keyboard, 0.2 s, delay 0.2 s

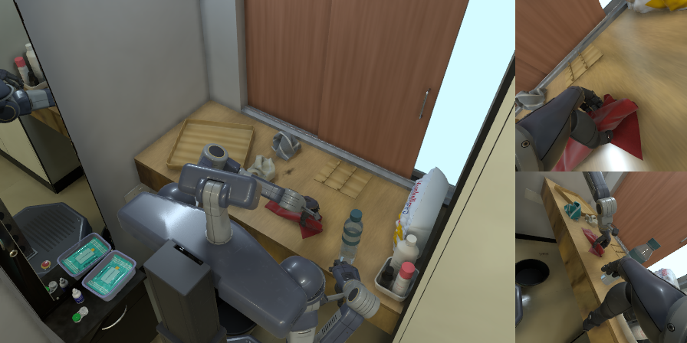R 233 1303 758, -3 98 21, -11 -21 97, 96, tips 15 -12 123, 21 105 125, 4 106 125, -13 107 122, -28 104 102. L 179 1422 1119, 0 100 0, -64 0 -76, 48, tips 15 -17 124, 21 -80 125, 4 -80 125, -13 -81 121, -28 -77 109. Base. Camera 2235, -1 72 70, 100 1 0

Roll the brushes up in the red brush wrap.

L> a1 s1 x20
